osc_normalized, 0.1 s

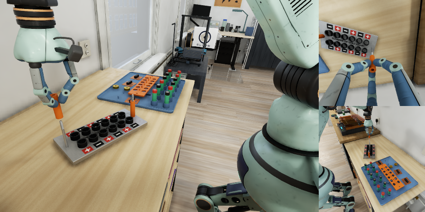R 499 251 156, 0 0 -100, 60 80 0, 9, tips 0 -10 146, 11 6 146, -13 8 146. Base. Camera 168 508 353, 28 -83 -49, -93 -35 6

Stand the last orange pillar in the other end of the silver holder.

[-0.003, 0.000, -0.021, 0.000, -0.007, 0.000, 1.00, 0.000, 0.000, 0.000, -0.005, 0.009, -0.001, 0.000, 0.000, 0.000, 0.000, 0.000, 0.000]
